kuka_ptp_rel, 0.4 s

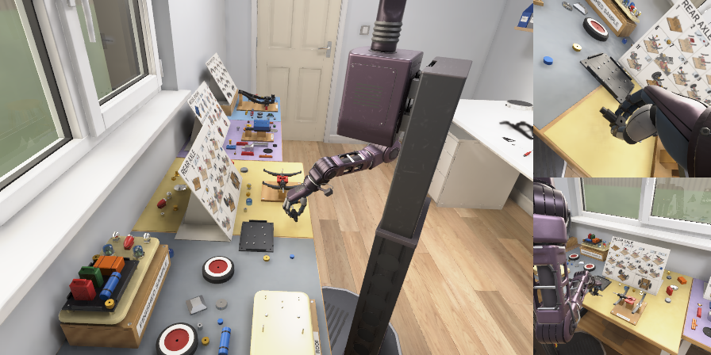R joints -11 23 -56 116 -13 -57 27, 233 29 50, 0 0 -100, 80 60 0, 15, tips 12 27 104, 19 54 105, 5 55 104, -9 34 48, -18 34 43. Torso joints 784. Base. Camera -147 877 734, 44 -74 -50, -85 -53 3

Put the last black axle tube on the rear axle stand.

PTP_REL {A1 0.02, A2 0.07, A3 0.04, A4 1.88, A5 0.33, A6 -1.79, A7 -0.49}
GRIP(0.7)
SET_ring({ring_x 0.2, ring_y 0.8, ring_z -0.9})
SET_little({little_x -0.3, little_y 0.9, little_z -0.9})
